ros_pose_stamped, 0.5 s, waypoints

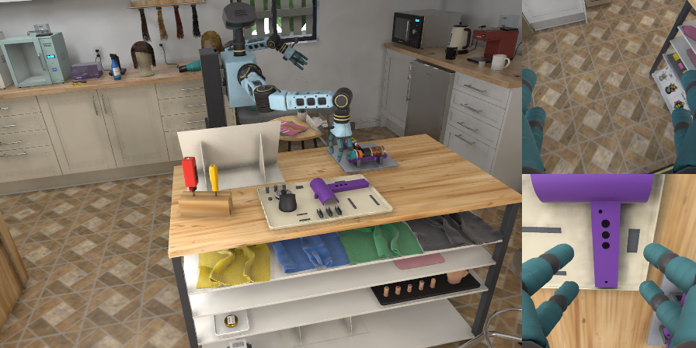R 327 -686 161, -1 0 -100, -3 100 0, 55, tips 19 -36 131, 19 35 131, -19 35 131, -19 -36 132. L 463 276 315, 75 -25 -61, -32 -95 0, 112, tips 19 66 131, 19 -66 131, -19 -66 131, -19 66 131. Base. Camera -186 -1964 793, 14 88 -46, 98 -18 -6
right_pose: {position: {x: 0.3267, y: -0.6857, z: 0.1611}, orientation: {x: 0.015, y: -1.000, z: 0.000, w: 0.006}}
right_gripper: {position: 0.0548}
right_thumb: {thumb_x: 0.0186, thumb_y: -0.0356, thumb_z: 0.1311}
right_index: {index_x: 0.0186, index_y: 0.0354, index_z: 0.1308}
right_middle: {middle_x: -0.0186, middle_y: 0.0354, middle_z: 0.1313}
right_ring: {ring_x: -0.0186, ring_y: -0.0356, ring_z: 0.1315}
left_pose: {position: {x: 0.4631, y: 0.2757, z: 0.3150}, orientation: {x: 0.885, y: -0.144, z: 0.437, w: 0.071}}
left_gripper: {position: 0.1117}
left_thumb: {thumb_x: 0.0186, thumb_y: 0.0660, thumb_z: 0.1311}
left_index: {index_x: 0.0186, index_y: -0.0661, index_z: 0.1310}
left_middle: {middle_x: -0.0186, middle_y: -0.0661, middle_z: 0.1310}
left_ring: {ring_x: -0.0186, ring_y: 0.0661, ring_z: 0.1310}
base: {forward: 0.0000, left: 0.0000, turn_left: 0.000}

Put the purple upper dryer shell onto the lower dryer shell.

right_pose: {position: {x: 0.3228, y: -0.6904, z: 0.0205}, orientation: {x: 0.011, y: -1.000, z: 0.000, w: 0.003}}
right_gripper: {position: 0.0550}
right_thumb: {thumb_x: 0.0186, thumb_y: -0.0357, thumb_z: 0.1311}
right_index: {index_x: 0.0186, index_y: 0.0356, index_z: 0.1308}
right_middle: {middle_x: -0.0186, middle_y: 0.0357, middle_z: 0.1313}
right_ring: {ring_x: -0.0186, ring_y: -0.0359, ring_z: 0.1315}
left_pose: {position: {x: 0.4636, y: 0.2756, z: 0.3152}, orientation: {x: 0.885, y: -0.143, z: 0.438, w: 0.071}}
left_thumb: {thumb_x: 0.0186, thumb_y: 0.0661, thumb_z: 0.1310}
left_ring: {ring_x: -0.0186, ring_y: 0.0662, ring_z: 0.1310}
base: {forward: 0.0001, left: 0.0000, turn_left: 0.000}
